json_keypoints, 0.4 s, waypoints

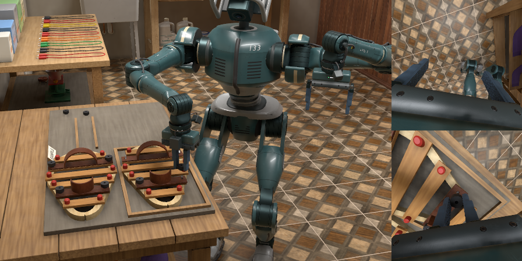R 554 -84 94, -1 1 -100, 16 99 1, 24. L 380 343 274, 0 0 -100, 0 -100 0, 110. Base. Camera 1920 356 855, -88 -25 -41, -28 96 0
{"right": {"points": [555.1, -85.3, 213.7, 550.2, -106.0, 93.6, 557.1, -62.2, 93.9]}, "left": {"points": [379.9, 343.0, 393.9, 380.3, 277.7, 274.1, 380.3, 407.7, 273.8]}, "base": [0.0, 0.0, 0.000]}

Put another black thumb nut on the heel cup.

{"right": {"points": [556.4, -83.2, 200.8, 554.0, -92.0, 80.7, 557.0, -71.7, 80.9]}, "left": {"points": [379.7, 342.7, 394.1, 380.0, 277.3, 274.3, 380.0, 407.3, 273.9]}, "base": [0.2, 0.1, 0.000]}
